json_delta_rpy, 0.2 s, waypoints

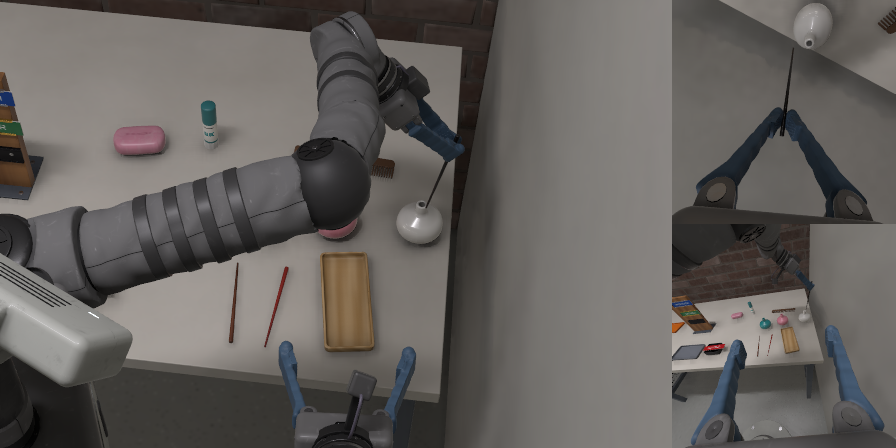R 384 74 334, 33 88 -35, 94 -35 1, 124. L 673 446 215, 62 -21 -76, 20 97 -10, 5. Camera 136 -556 1431, 21 59 -78, 95 -31 3

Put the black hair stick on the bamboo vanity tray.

{"right": {"position": {"x": 0.2, "y": 0.1, "z": -0.1}}, "left": {"position": {"x": -15.5, "y": -4.4, "z": -1.3}, "rotation": {"roll": -13.3, "pitch": 7.1, "yaw": 5.0}, "grip": 0.00}}
